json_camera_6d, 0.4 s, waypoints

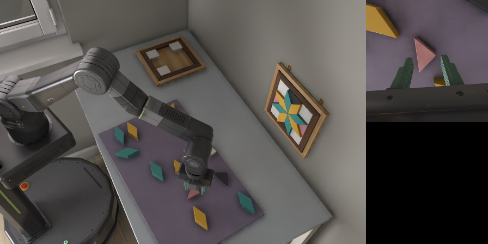R 42 228 1230, 0 60 80, 96 23 -17, 45. Base. Camera 1169, 0 -60 -80
{"arm": {"position": [0.042, 0.228, 1.230], "rotation": [0.284, -0.768, 0.574, 0.959, 0.227, -0.170], "gripper": 0.045}, "base": [0.000, 0.000, 0.000]}

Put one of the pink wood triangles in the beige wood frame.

{"arm": {"position": [0.041, 0.227, 1.231], "rotation": [0.284, -0.768, 0.574, 0.959, 0.227, -0.170], "gripper": 0.045}, "base": [0.000, 0.000, 0.000]}
